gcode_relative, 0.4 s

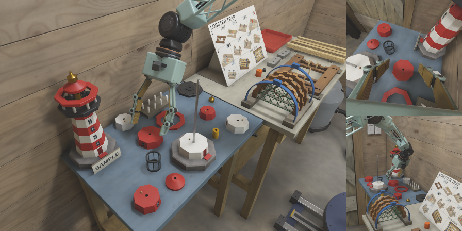R 878 636 79, -12 53 -84, 98 21 0, 110. Camera 375 1061 664, 52 -57 -64, -74 -67 0

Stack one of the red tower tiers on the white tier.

G91 G1 X-0.1 Y0.2 Z-31.2
